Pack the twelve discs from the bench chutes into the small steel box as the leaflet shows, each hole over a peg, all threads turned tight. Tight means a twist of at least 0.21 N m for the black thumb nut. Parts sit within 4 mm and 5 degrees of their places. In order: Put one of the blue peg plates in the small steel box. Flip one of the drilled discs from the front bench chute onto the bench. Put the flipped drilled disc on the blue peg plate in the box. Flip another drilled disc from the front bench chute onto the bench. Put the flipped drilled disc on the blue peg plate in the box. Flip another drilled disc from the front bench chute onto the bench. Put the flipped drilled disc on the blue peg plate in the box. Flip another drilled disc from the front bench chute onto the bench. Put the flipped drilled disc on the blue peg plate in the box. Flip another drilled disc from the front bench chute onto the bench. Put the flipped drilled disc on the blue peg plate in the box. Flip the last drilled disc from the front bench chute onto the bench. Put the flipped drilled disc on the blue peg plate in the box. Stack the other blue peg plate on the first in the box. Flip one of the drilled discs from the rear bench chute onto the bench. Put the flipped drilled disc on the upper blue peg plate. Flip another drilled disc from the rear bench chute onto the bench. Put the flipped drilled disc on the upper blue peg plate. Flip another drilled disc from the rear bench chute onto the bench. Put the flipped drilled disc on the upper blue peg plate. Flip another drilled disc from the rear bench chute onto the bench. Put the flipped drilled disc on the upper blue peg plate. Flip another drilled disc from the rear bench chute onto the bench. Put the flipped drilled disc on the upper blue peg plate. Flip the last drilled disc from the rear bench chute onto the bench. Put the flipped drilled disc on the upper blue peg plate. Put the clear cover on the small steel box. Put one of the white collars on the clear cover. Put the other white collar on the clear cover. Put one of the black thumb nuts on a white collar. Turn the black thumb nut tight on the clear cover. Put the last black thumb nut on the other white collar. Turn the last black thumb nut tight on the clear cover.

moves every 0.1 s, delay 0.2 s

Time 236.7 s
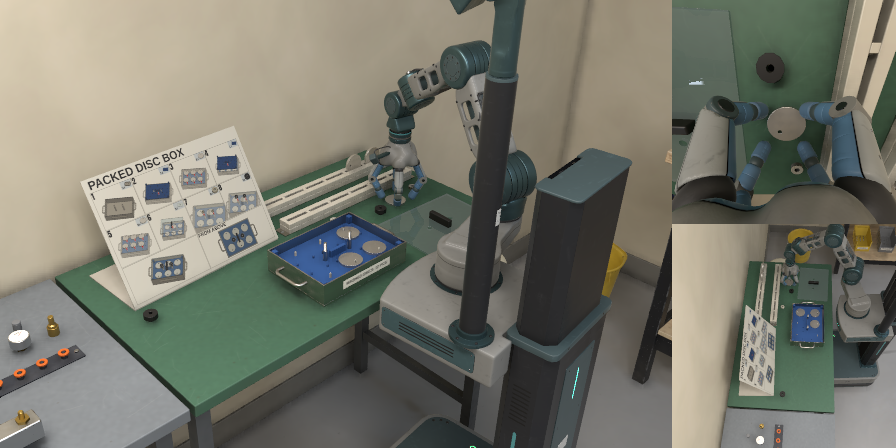C531 R542756707500600500501500600061t500460657i540500657m500540657r461500657e572648657

R499502501500472500500t500501500i498500499r503500499
R499502501500471500500t500505499i492500498m500492498r509500498
R499502501500475500500t500501500i497500499m500497499r503500499
R500503501500483500500t500505499i491500498m500491498r509500498e501506502
R500504500500491500500t500499501i503500501m500503501r496500501
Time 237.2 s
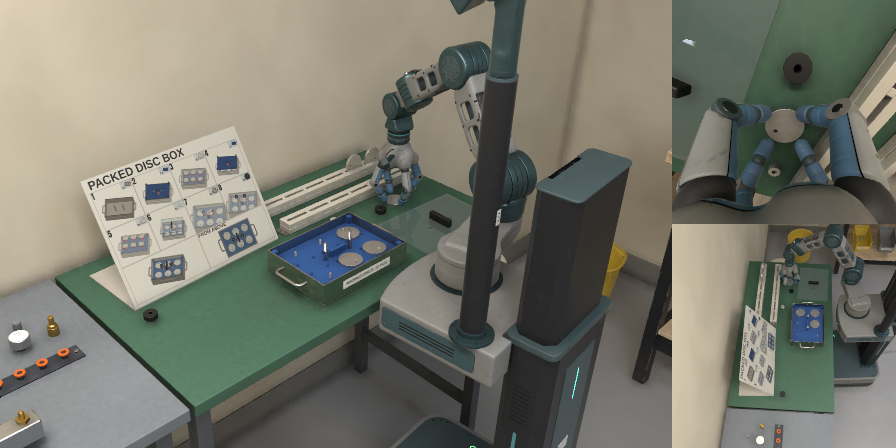C531 R541757707500600500460500592049t500466657i533500656m500534656r468500656e572649658

R500503500500496500500
Ri507500502m500505502r493500502
Ri505500502m500504502r494500502
Ri504500501
Rt500505500m500501500r504500500
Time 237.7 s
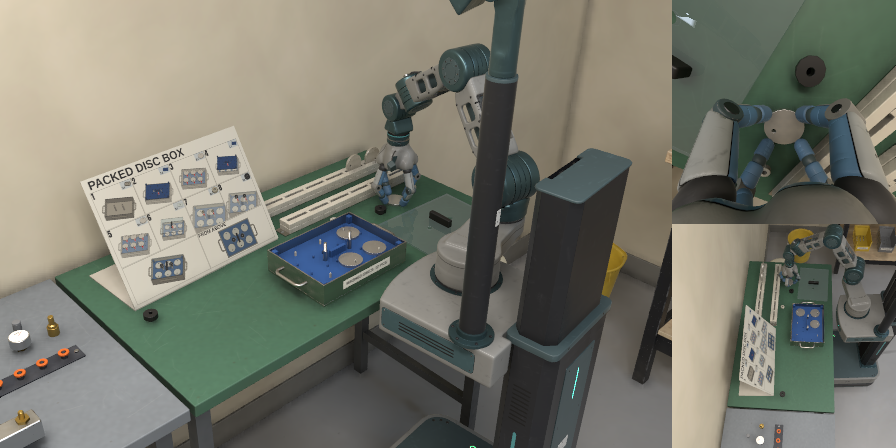C531 R541758707500600500448500586051t500465657i535500657m500536658r465500657e572650658

Ri499500500m500499500r506500500
Rt500499500i499500500r506500500
Rt500502499i495500499m500493498r504500498
Rt500505498i491500497m500488496r507500497
Rm500490497r507500497
Rm500493498
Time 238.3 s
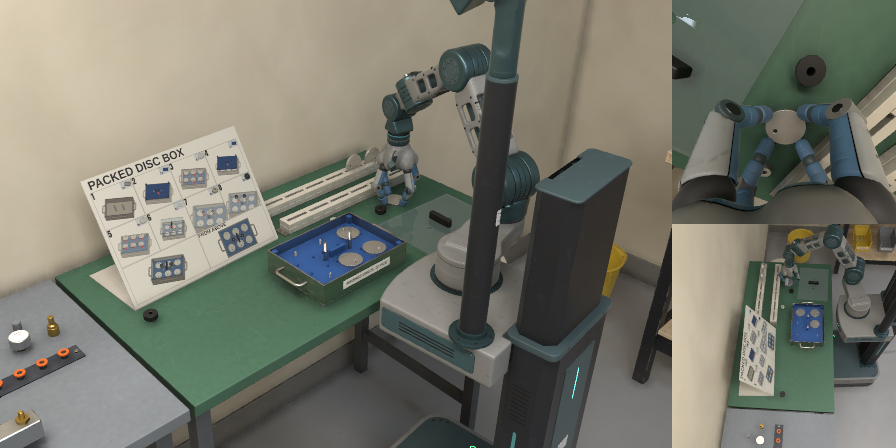C531 R541758707500600500449500586051t500467657i536500658m500536658r467500658e572650658

R500501499t500504499i495500499m500494499r506500498
Ri495500499m500494498r506500498
Rt500504499i494500498m500493498r506500498
R500500499i493500498m500492498r507500498
Rm500492497
R500498500r507500497
R500490500
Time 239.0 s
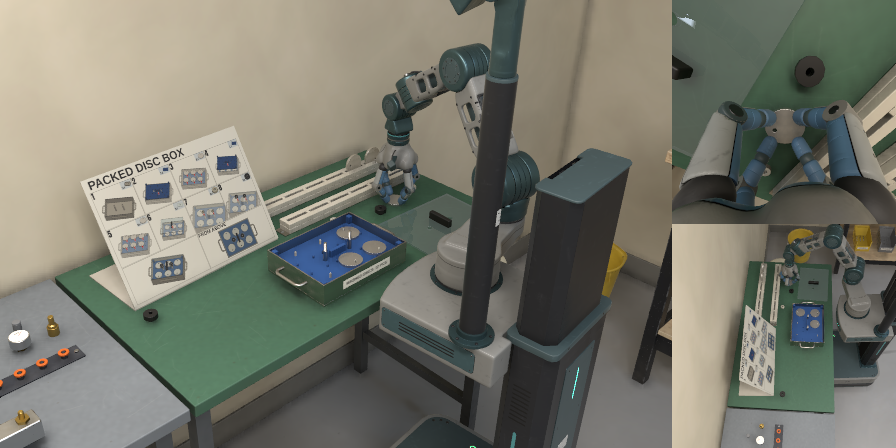C531 R541757707500600500449500586037t500473656i529500656m500529656r473500656e572650658

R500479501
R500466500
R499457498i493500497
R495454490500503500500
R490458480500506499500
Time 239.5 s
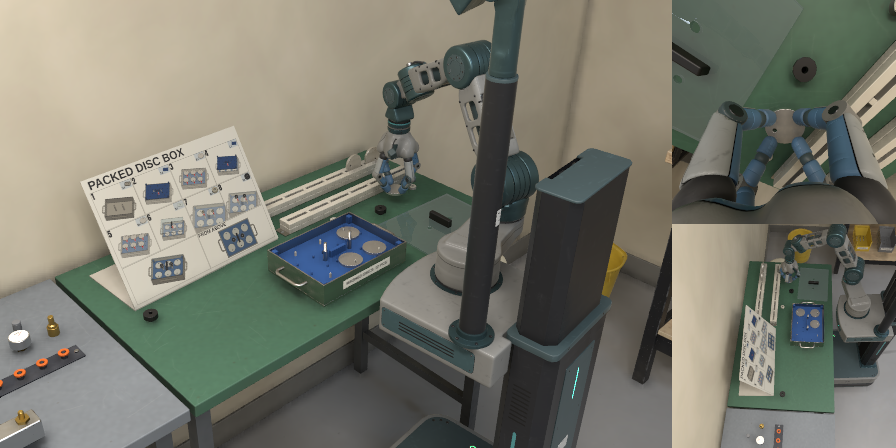C531 R541747707500600500448500586037t500473656i529500656m500529656r473500656e574647655

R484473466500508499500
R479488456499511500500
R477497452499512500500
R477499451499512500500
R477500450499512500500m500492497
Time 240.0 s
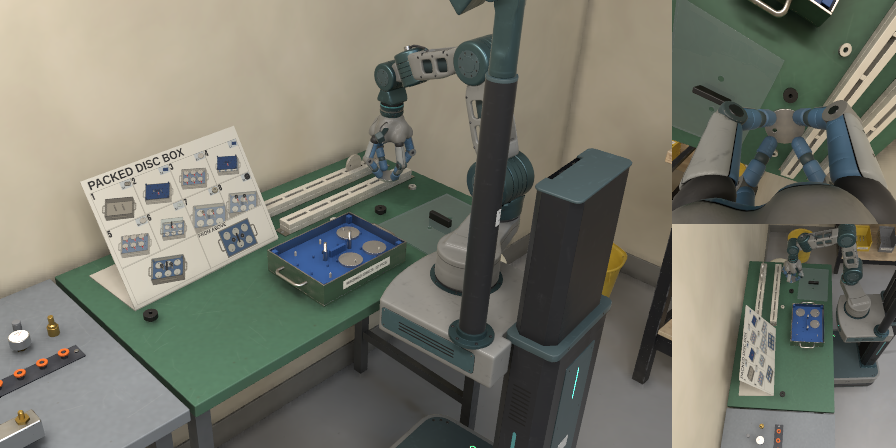C531 R534732692500600500461500592037t500473656i529500656m500529656r473500656e578640642

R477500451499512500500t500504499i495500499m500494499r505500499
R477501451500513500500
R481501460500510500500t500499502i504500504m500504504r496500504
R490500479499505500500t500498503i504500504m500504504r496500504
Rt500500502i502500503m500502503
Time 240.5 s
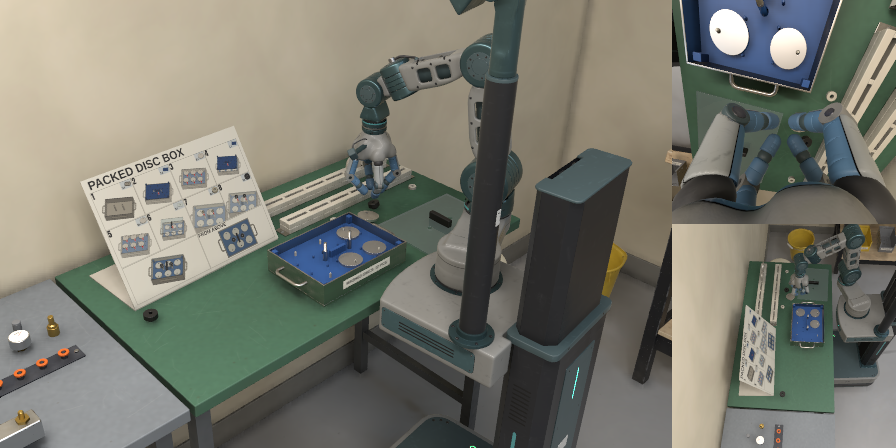C531 R522732666501600501483499598022t500478655i521500653m500519653r481500653e579638633

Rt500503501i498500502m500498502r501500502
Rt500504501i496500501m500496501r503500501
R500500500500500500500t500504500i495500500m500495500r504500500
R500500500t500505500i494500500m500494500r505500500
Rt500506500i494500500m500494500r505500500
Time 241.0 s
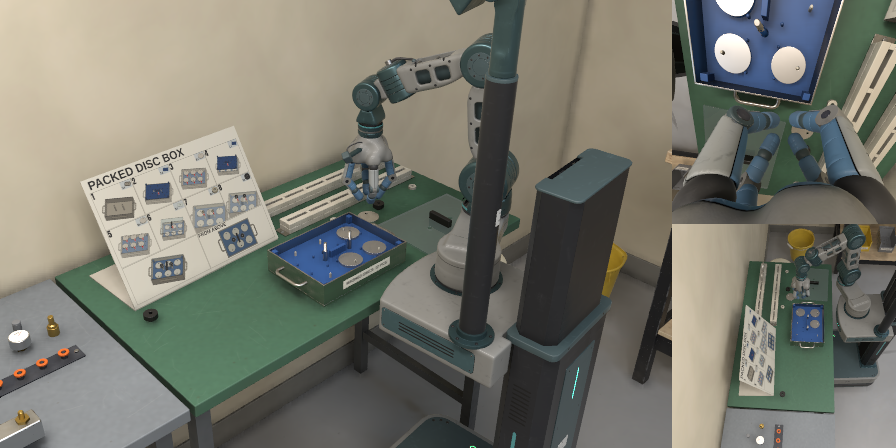C531 R520732663501600500485500599022t500479658i522500658m500520658r479500658e578637633

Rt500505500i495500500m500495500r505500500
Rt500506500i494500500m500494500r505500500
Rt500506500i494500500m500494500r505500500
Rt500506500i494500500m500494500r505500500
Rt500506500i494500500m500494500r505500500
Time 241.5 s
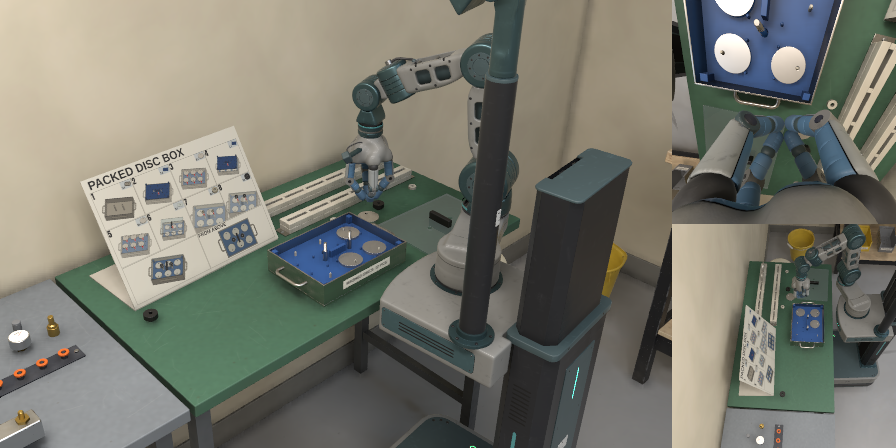C531 R520732663501600500485500599004t500489658i513500658m500512658r486500658e578637633

R500499504500501500500t500489499i509500499m500510499r492500499
R501498511500504500500t500481499i521500498m500522498r480500499
R501498522500508500500
R502499534500513500500t500486499i513500499
R502504540501515500500m500506500
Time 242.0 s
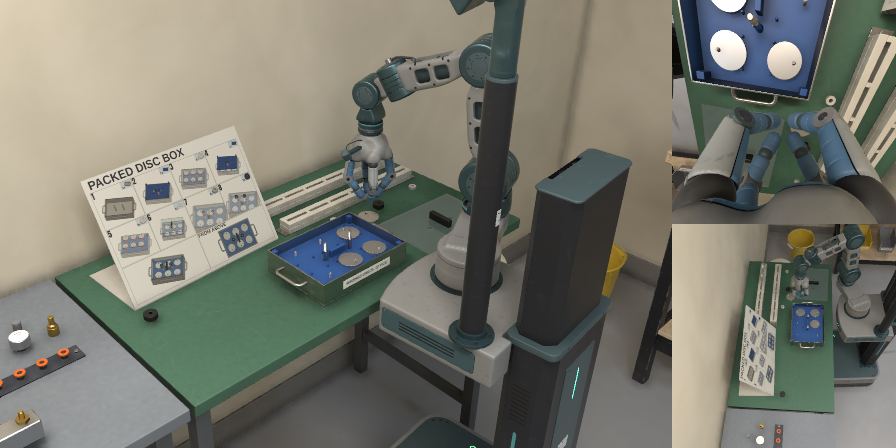C531 R520731668501600500491500600034t500474658i528500658m500527658r473500658e577638634

R502512537501514501500
R502519528501510501500t500499500
R502525517501506500500
R500529508501503500500
R500531503
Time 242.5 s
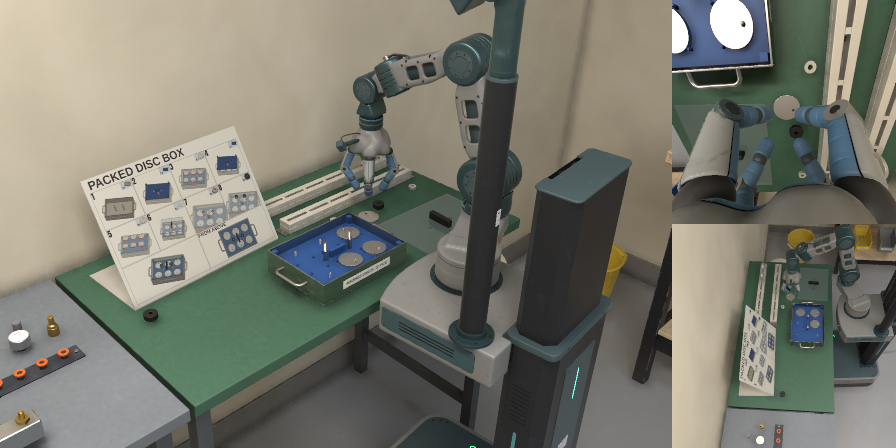C531 R521737683500600500511500599047t500467657i533500657m500532658r467500658e571640641

R500529500
R500524499
R500516499
hold
R500501500
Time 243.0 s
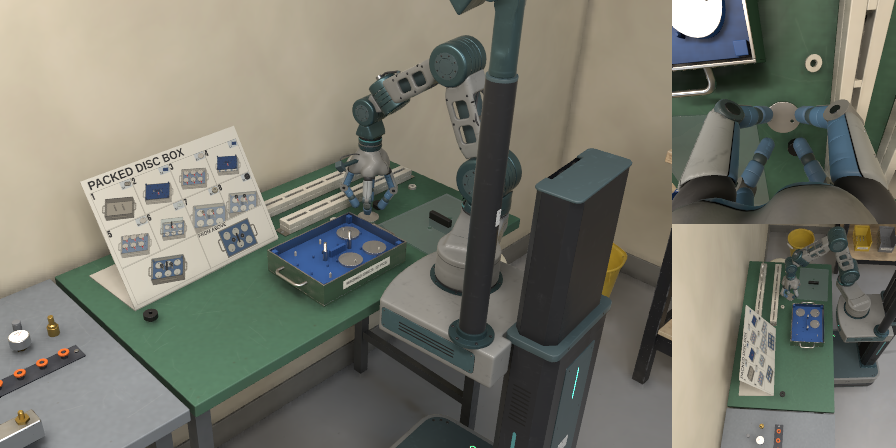C531 R521752685500600500513500599047t500467657i533500657m500533658r467500658e564643647

hold
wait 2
R500507499
R500513499
R500514499
R500509500
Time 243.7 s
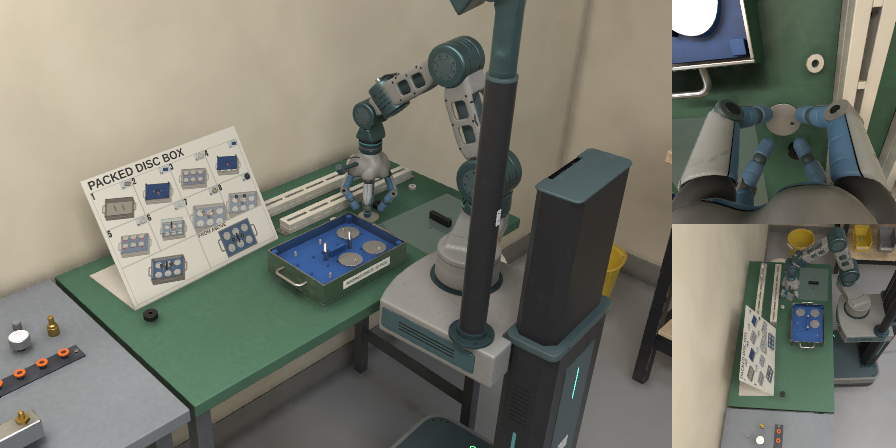C531 R521753684500600501513499599047t500467657i533500657m500533658r467500658e564643647

R500505500
hold
R500501500
Rm500501500
Ri496500500m500500499
hold
Ri496500500
Ri495500500m500501501
Ri494500500
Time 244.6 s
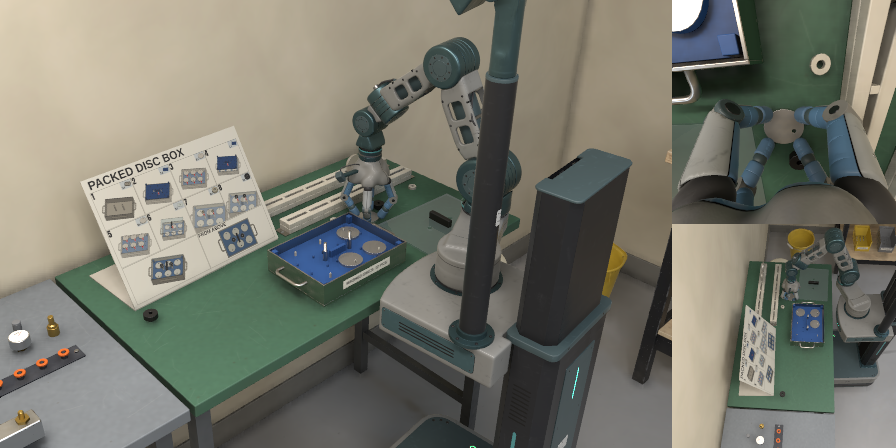C531 R521757684500600501513499599048t500467657i530500658m500534658r466500658e562644649

Rr501500500
Ri493500499
Ri492500499
hold
Ri492500499
Ri492500498
Ri491500498
hold
Ri494500500
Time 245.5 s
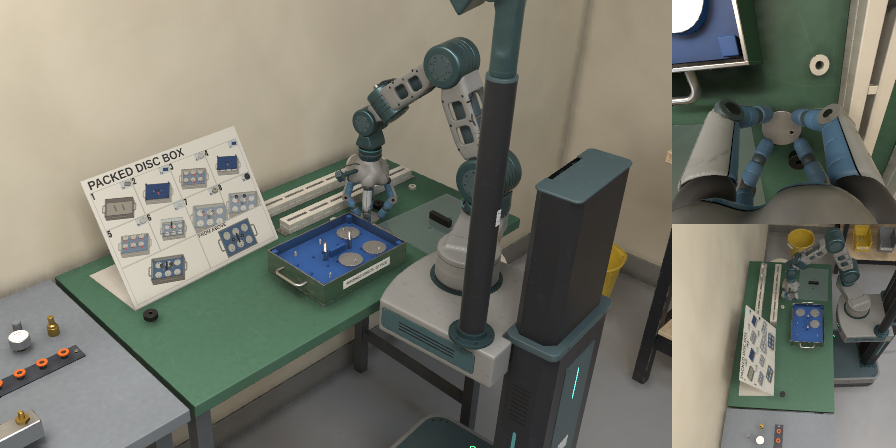C531 R521757684500600501513499599048t500467657i525500658m500534658r466500658e562644649

Rt500502499i495500498m500495498r505500498
Rt500505499i491500496m500490497r510500497
Rt500508497i488500493m500486495r514500495
Rt500506498m500490496
Ri487500494m500492497
hold
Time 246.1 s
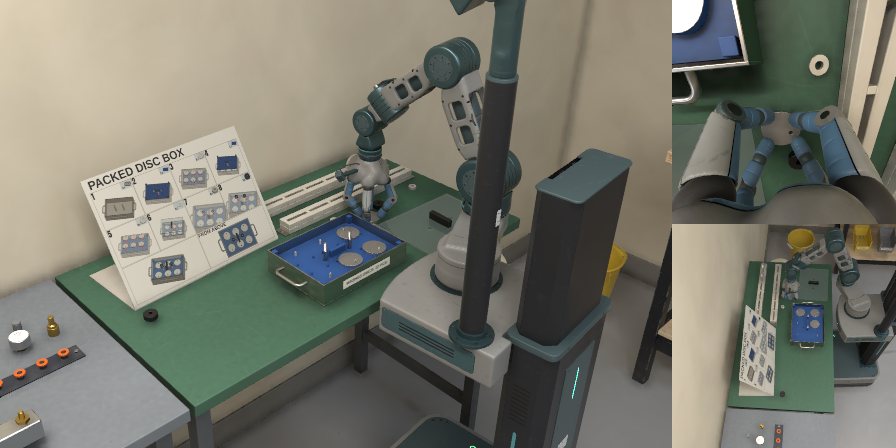C531 R521757684500600501513499599037t500472656i522500657m500528656r467500658e562644649

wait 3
R501501500
hold
R501500500
R501498500
R501491500
R500481499
R497470496500499500500
R493463490500498500500
R486469477499495500500
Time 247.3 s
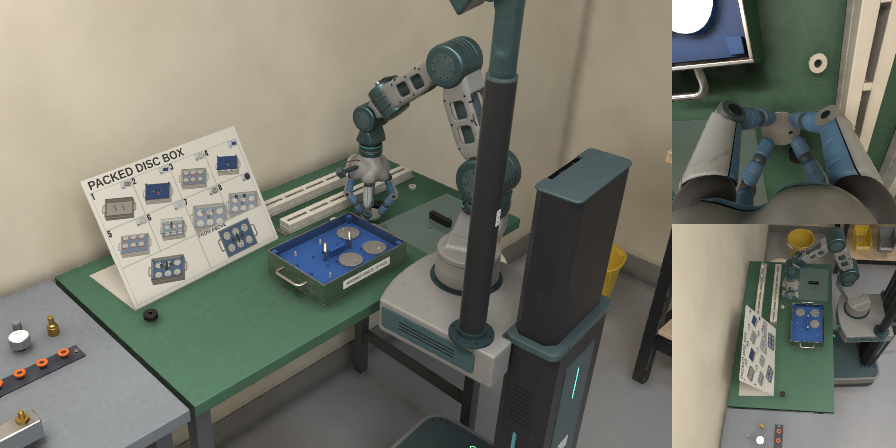C531 R521753684500600501513499599037t500472656i522500657m500528656r467500658e564643647

R480480465499492500500
R476491458499490500500
R474497456499490501500
R474500456499490501500
R474500456499489501500
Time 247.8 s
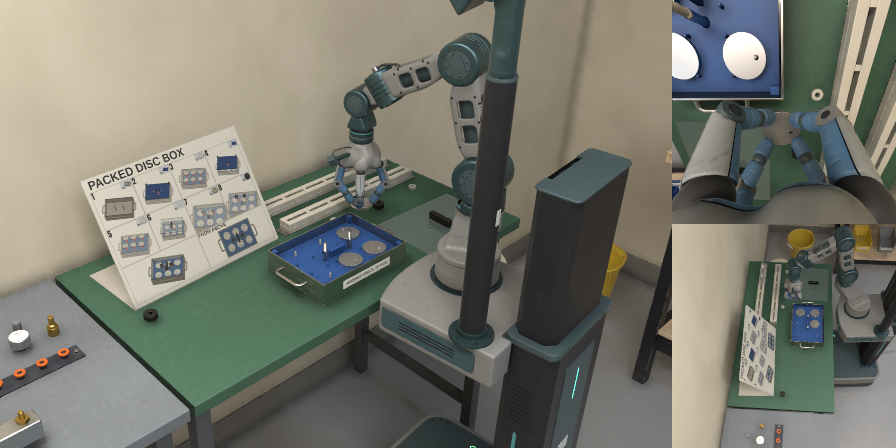C531 R513740671499600500502500600037t500472656i522500657m500528656r467500658e568639639

R474500456499489501500
R474499456498489501500
R476500458498490501500
R479501463499491501500e486503496
R485505474500494500500e487504497
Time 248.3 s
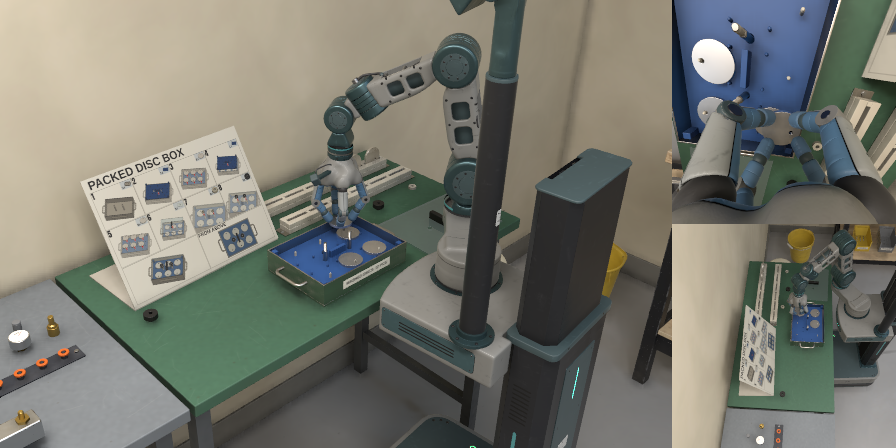C531 R500740647498600499483501598037t500472656i522500657m500528656r467500658e562638635

R492508485499497500500e489503498
R496506494e494501500
R499502499e498500500
Re501500501
hold
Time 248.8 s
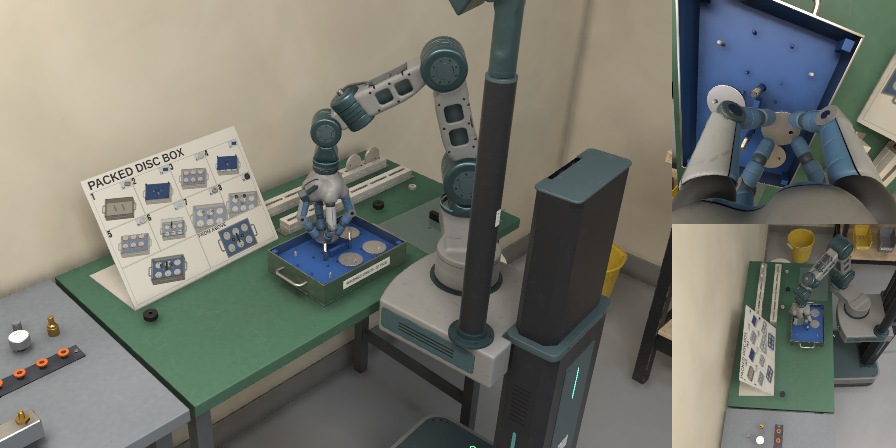C531 R493743635498600497473502596037t500472656i522500657m500528656r467500658e555639633

hold
hold
hold
R499501500499498501500
R497501499497495501500
R496502500496494501500
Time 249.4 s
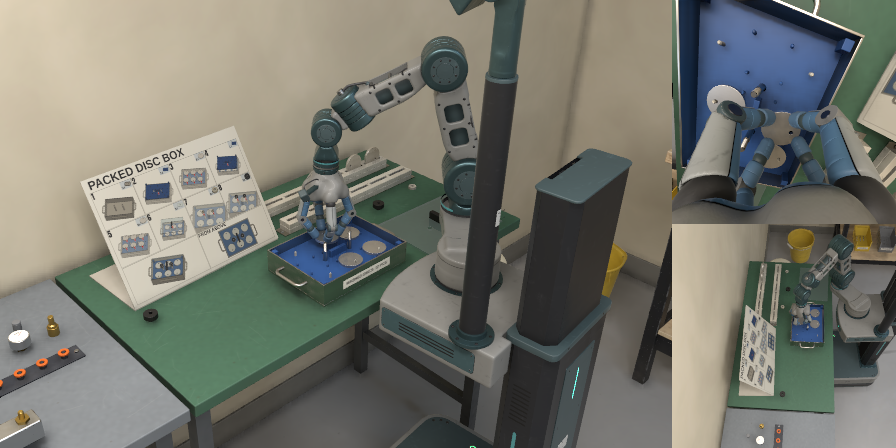C531 R493743635497600497473502596037t500472656i522500657m500528656r467500658e555640633

R497504500
R499505500
R500506499
R500506500
R500506500
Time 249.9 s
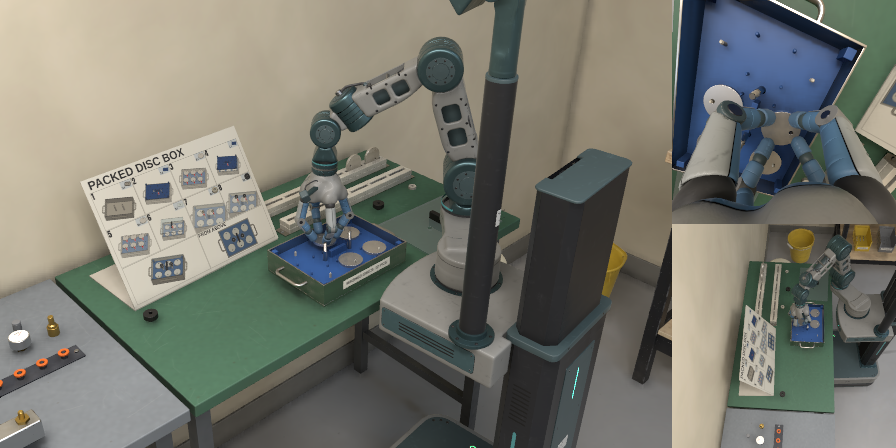C531 R491745635497600493467506594037t500472656i522500657m500528656r467500658e554640634

R500505500
R500504500
R500503500
hold
hold
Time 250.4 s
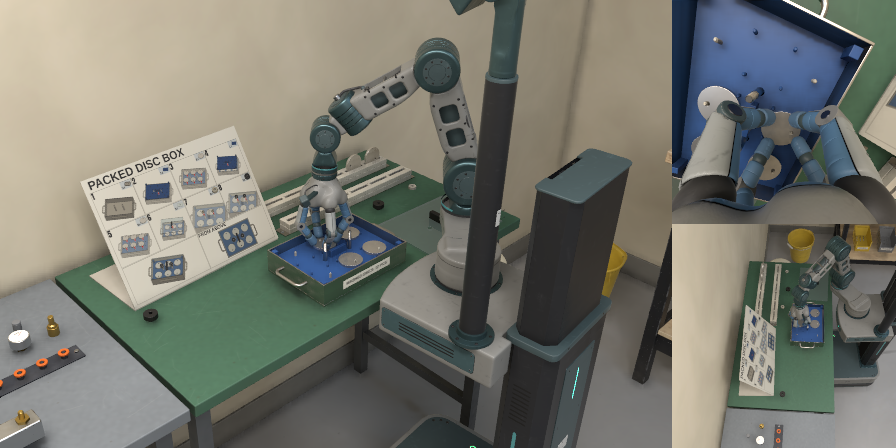C531 R491747635497600493467506594037t500472656i522500657m500528656r467500658e552641635

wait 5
Rt500499500i491500495m500495498r511500496
Rt500496502i501500498m500501500r506500498
Rt500493503i509500500m500505502r501500500
Rt500494502i511500500m500506502r499500500
Rt500496501
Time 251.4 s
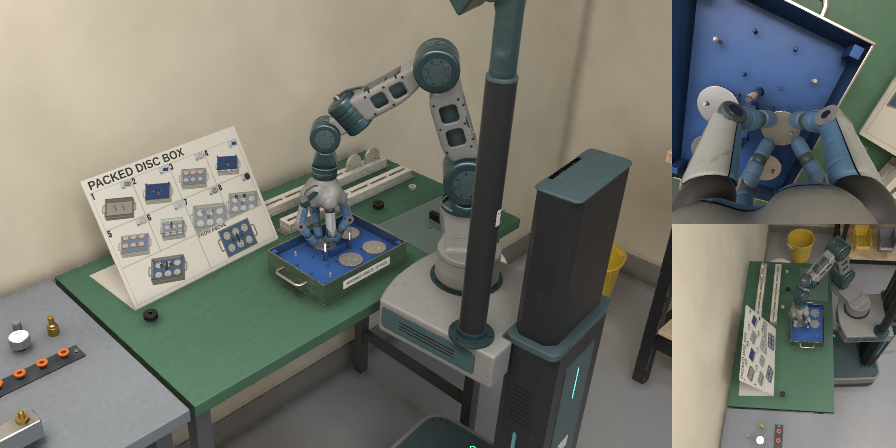C531 R491747635497600493467506594037t500472656i523500657m500528656r468500657e552641635

hold
R501500500
R502501501
R503501501
hold
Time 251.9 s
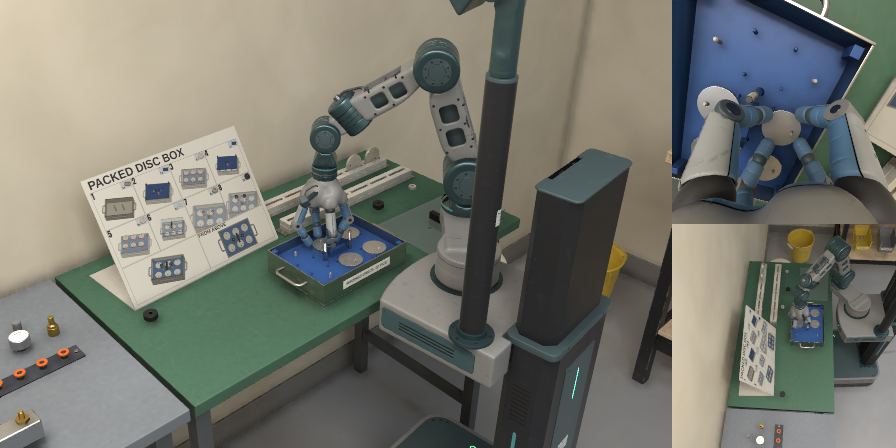C531 R492747635497600493467506594047t500467657i533500657m500533658r467500657e552641635

R502500501r498500501
R502500501
R502500501r498500501
Rr500500501
Rr501500500
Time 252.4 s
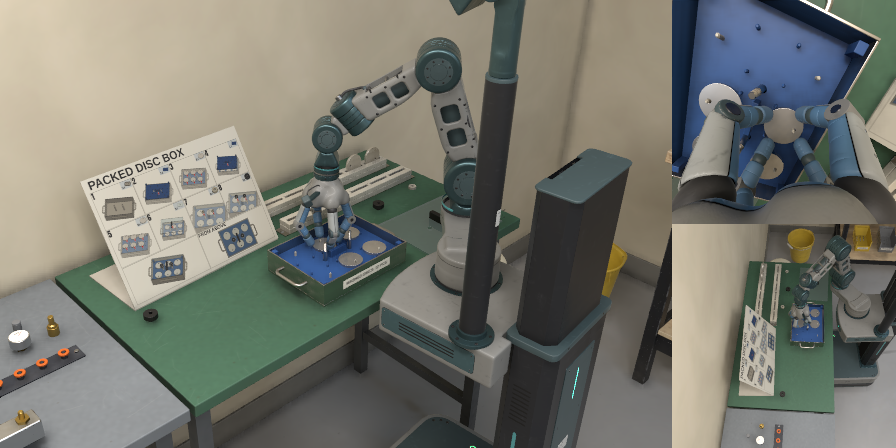C531 R493748635497600493467506594047t500467657i533500657m500533658r467500657e553640635

hold
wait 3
R500492501
R500482502
R503476515500501499500
R506478532501503499500
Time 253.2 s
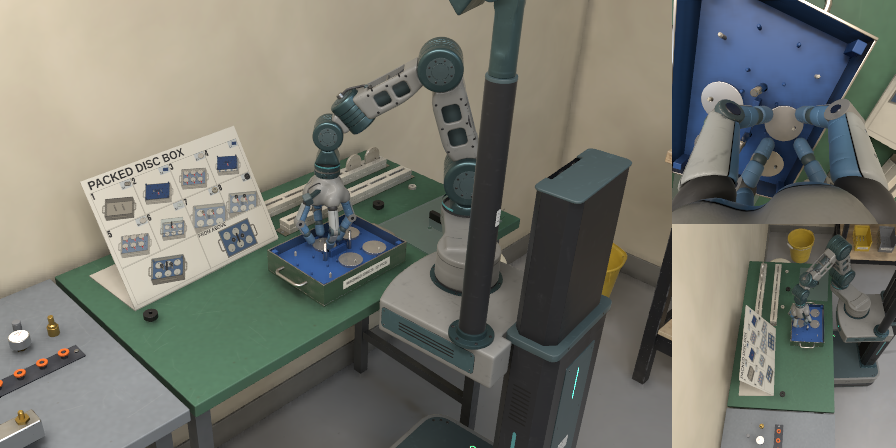C531 R493745636496600493467506594047t500467657i533500657m500533658r467500658e554640635

R509486547501505499500
R510494553501506499500
R510499556501506499500
R510501556501505499500
R510501557502505499500
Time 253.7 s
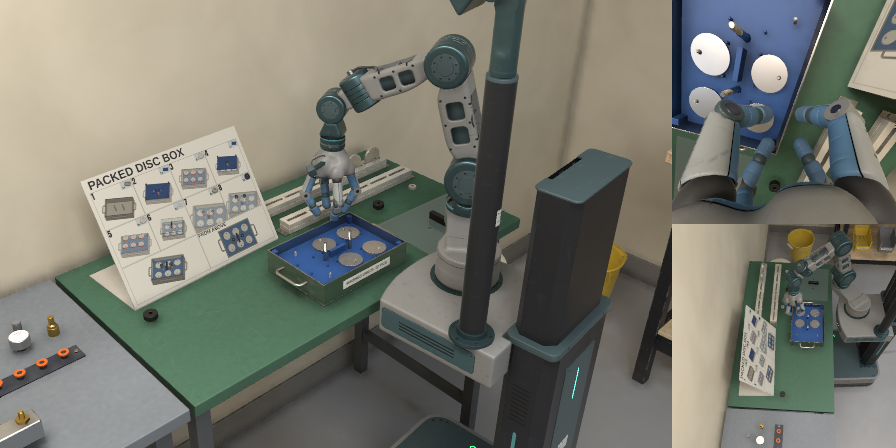C531 R497737659497600494475505597047t500467657i533500657m500533658r467500658e559640639

R510500557502506500500e497509520
R510500556502506500500e497511522
R511500556502506499500
R510500556502506499500
R509500556502505499500
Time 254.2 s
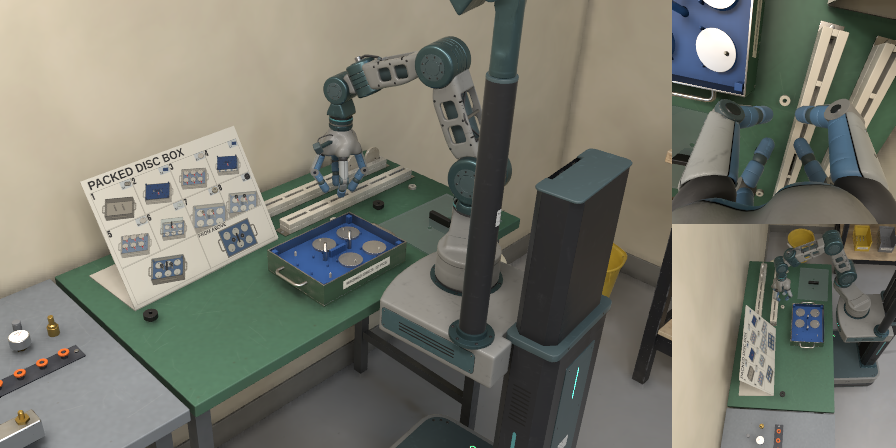C531 R503737689498600496485504599047t500467657i533500657m500533658r467500658e556645651

R510500556502505500500
R510500556502506500500
R510500556502506499500
R509500556502506499500
R509500555502505500500
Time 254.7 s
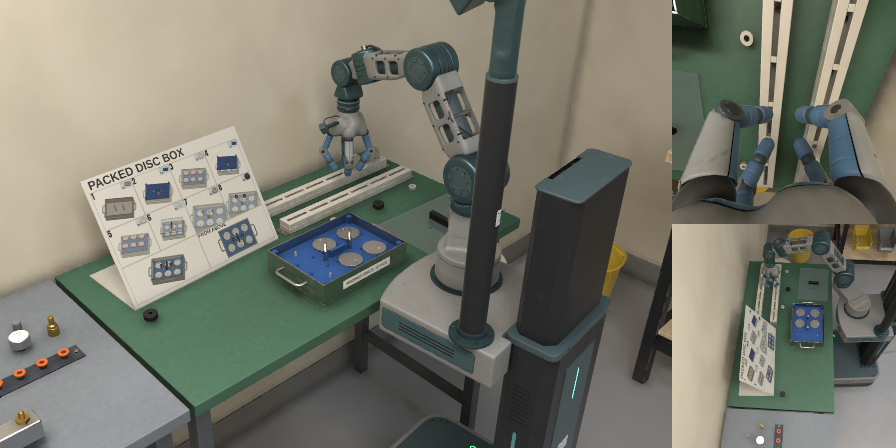C531 R508737716499600498494502600047t500467657i533500657m500533658r467500658e553651662

R509500552502505500500
R507502540502504499500
R503504526501503499500
R500503513
R500501505
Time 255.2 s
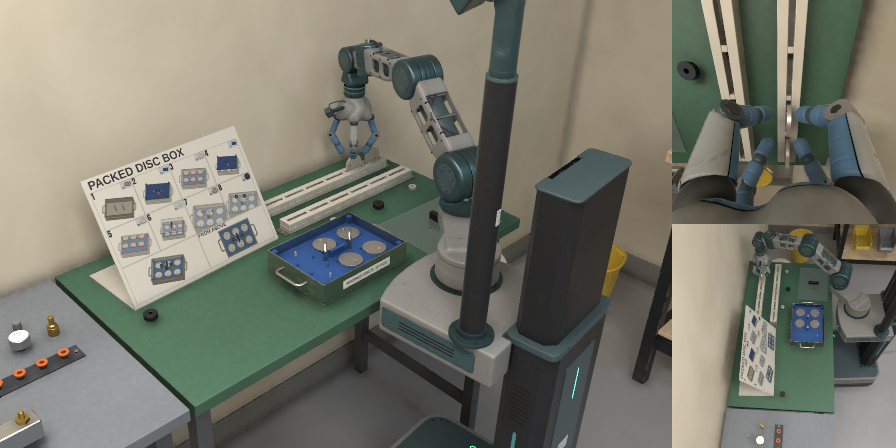C531 R513738741500600499503501600047t500467657i533500657m500533658r467500658e547663678

R499500500501500500500
hold
hold
R500500500
hold
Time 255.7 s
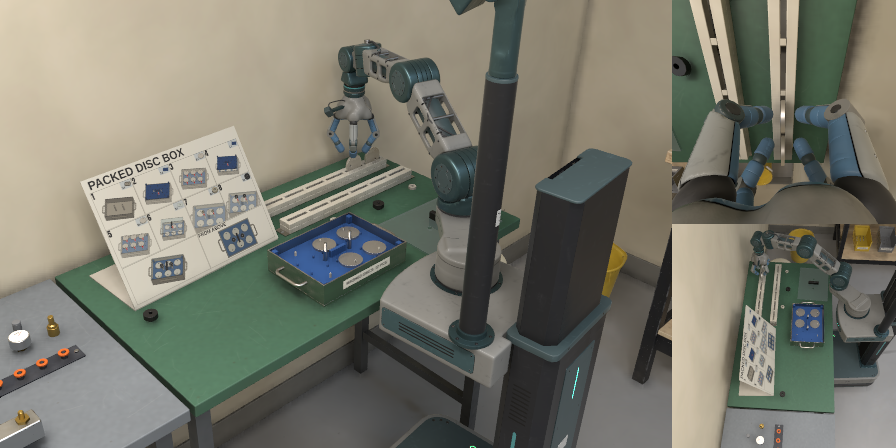C531 R513738744500600500504500600047t500467657i533500657m500533658r467500658e546665680

hold
R502508500t500505500i491500500m500495500r506500500
R503515500i490500500e505506502
R502518501t500505500i496500500m500494500r506500500
R501515501t500505500i496500500m500494500r505500500
R500510499t500501500i499500500m500498499r502500499
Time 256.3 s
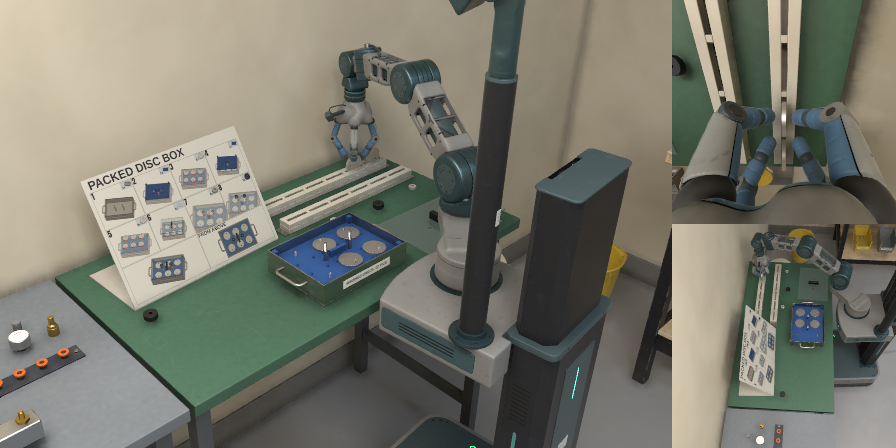C531 R513743744500600500504500600039t500471657i526500657m500529658r472500658e547666681

R500503499t500504499i493500498m500494498r507500498
Rt500501500i501500500m500499500r501500500
Rt500503499i497500499m500495499r504500499
Rt500503501i498500501m500498501r503500501
Rt500504501m500497501
Rt500504501i497500501m500497501r503500501
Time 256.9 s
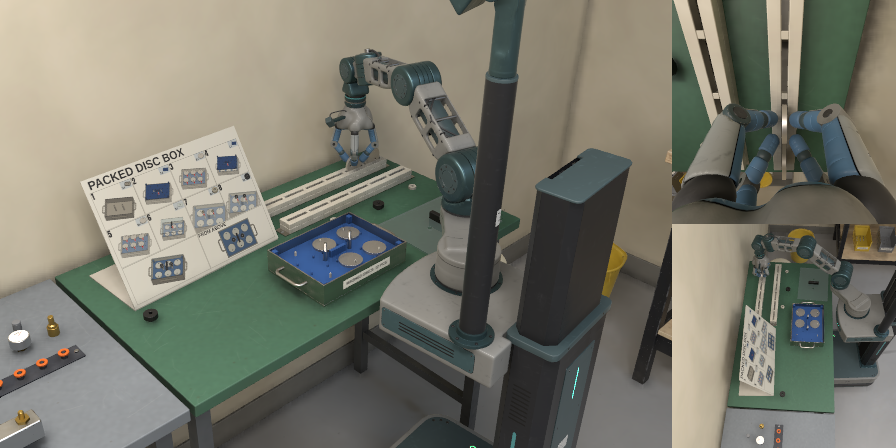C531 R514746744500600500504500600027t500476657i523500656m500522657r478500657e547668681

Rt500506499i496500500m500495500r505500500
Rt500506499i495500500m500495500r505500500
Rt500506500i495500500m500495500r505500500
Ri495500500m500497500r503500500
Rt500503498i494500497m500493497r507500497
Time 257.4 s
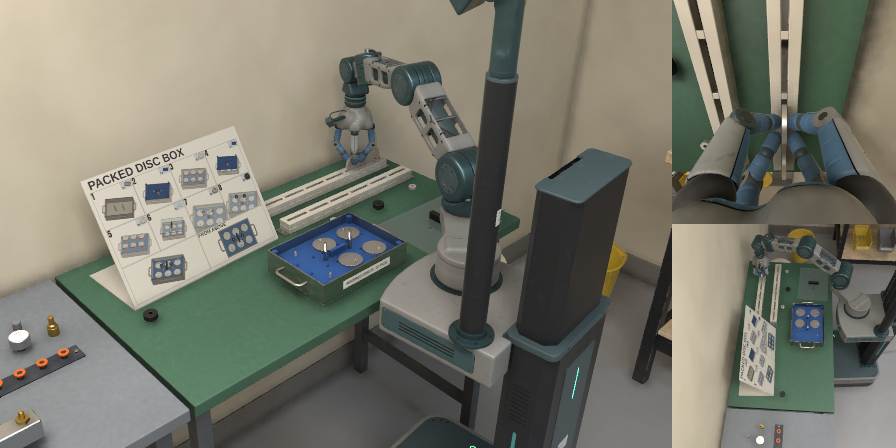C531 R514746744500600500504500600014t500484657i518500657m500517658r484500658e547668681

Rt500507495i488500493m500487492r513500492
Rt500510493i482500489m500481489r518500489
R500498500i484500490m500483490
R501490499i485500491r516500491
R503483496501501501500
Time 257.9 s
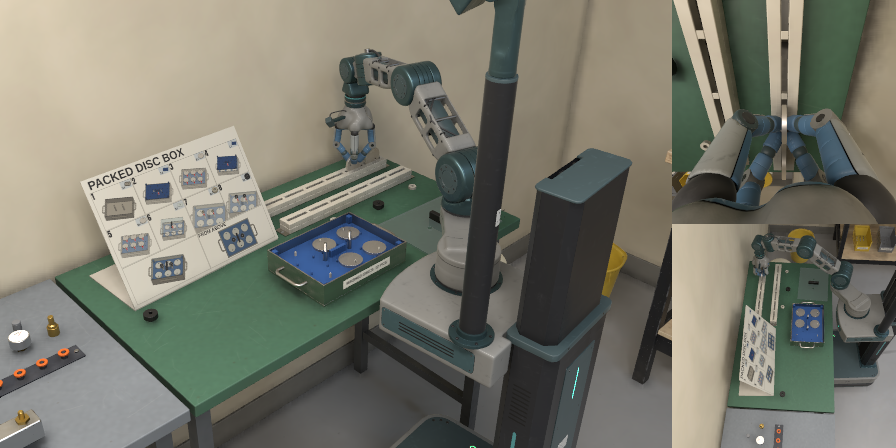C531 R514746744500600500504500600010t500486656i515500657m500515657r486500657e547668681

R514484484505501504500
R527490470509500508500
R537495460511500511500
R538498457511500511500
R537500456511500511500
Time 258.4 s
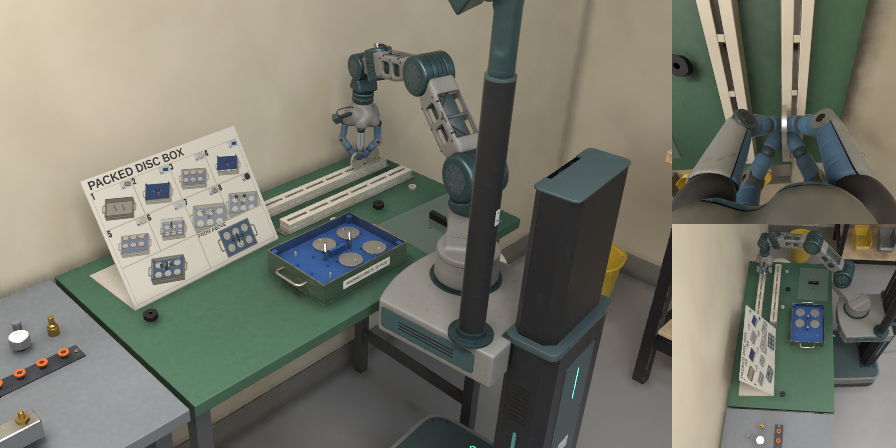C531 R519740738495600507505493600009t500486656i515500656m500515657r486500657e557657672

R537500457511499511500
R538501457510499511500
R535504460509500510500
R527509469507500508500
R519514478505500505500
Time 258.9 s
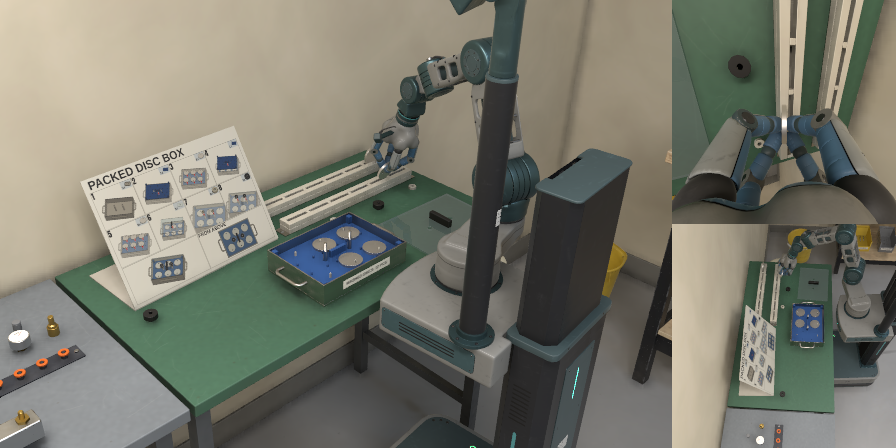C531 R538740716475593528508473596009t500486656i515500656m500515657r486500657e584641644

R511517487503500503500
R506518492501500502500
R504518496
R502516498
R501510499500500500500
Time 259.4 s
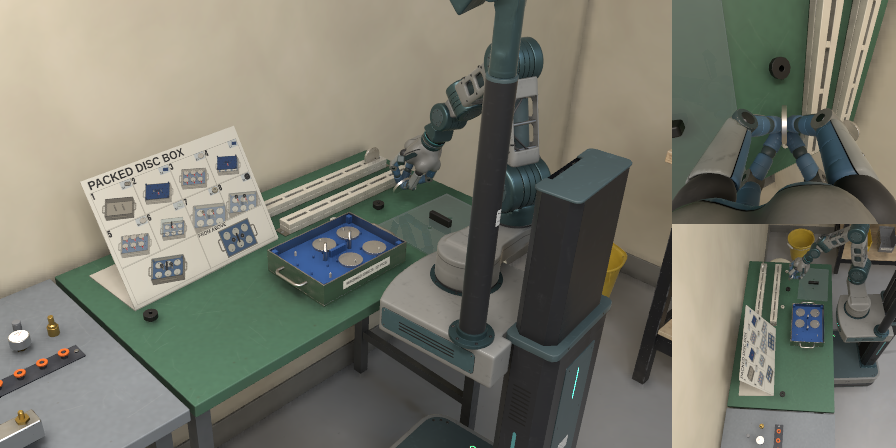C531 R547747705467587537511465593009t500486656i515500656m500515657r486500657e592639636

Re502503501
hold
hold
hold
hold
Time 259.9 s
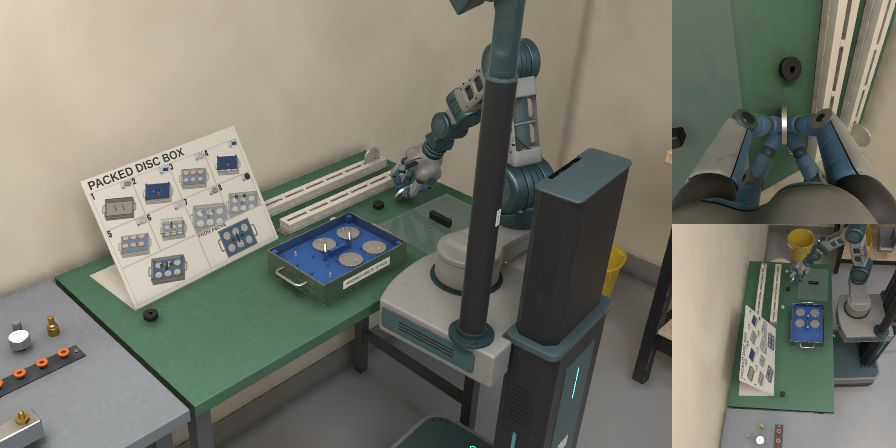C531 R548751705466587537511465593009t500486656i515500656m500515657r486500657e592641639

hold
R498501502497500497500t500504498i493500497m500492496r508500496
R496502503494500494500t500501500i501500500m500501500r501500500
R495503504491500492500t500498500i502500500m500502500r498500500
R496505504491500491500t500496500i504500500m500504500r496500500
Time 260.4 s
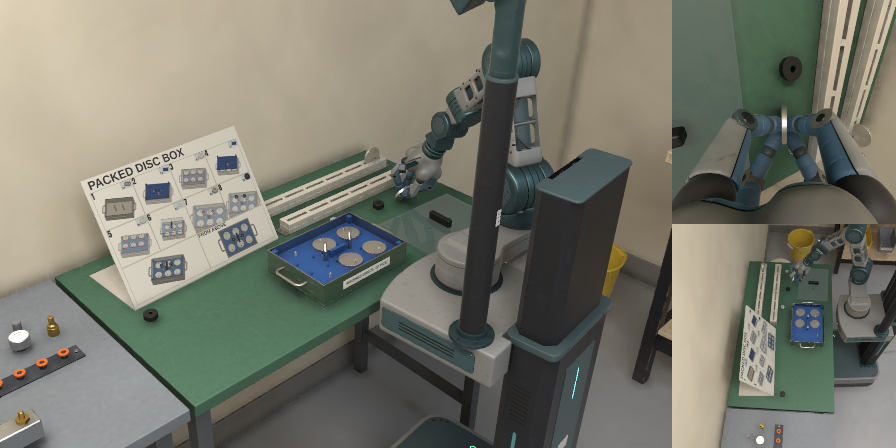C531 R548751705468588535510466594010t500486656i515500656m500515657r486500657e591641639

R496506505491500491500t500489500i511500500m500511500r488500500
R496505505491500492500t500476500i526500500m500525500r473500499
R496504504491500492500t500476500m500524499r475500499
R496503504491500491500t500486501i514500501m500514500r485500500
R496503504491500491500t500496501i504500501r496500501
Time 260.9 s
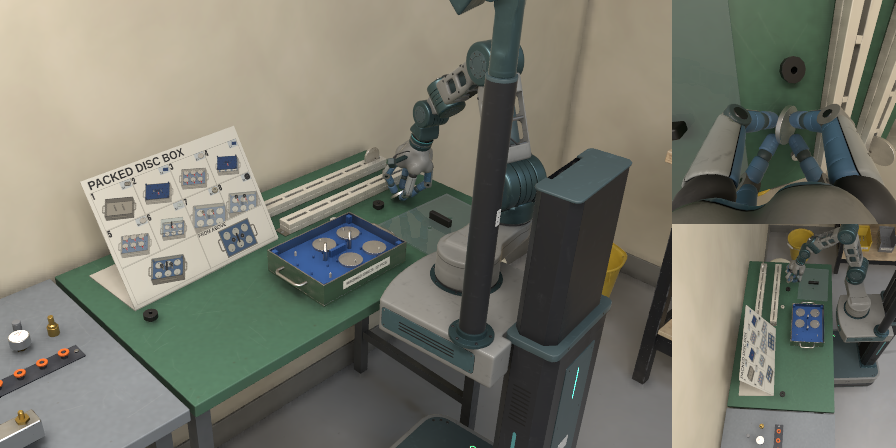C531 R546754707482597519506482598046t500467657i533500657m500532657r468500657e583643648

R496504505491500492500t500501501m500500501
R496504504491500492500t500501500i499500500
R496503504492500493500
R498502502496500495500
R500501500499500498500
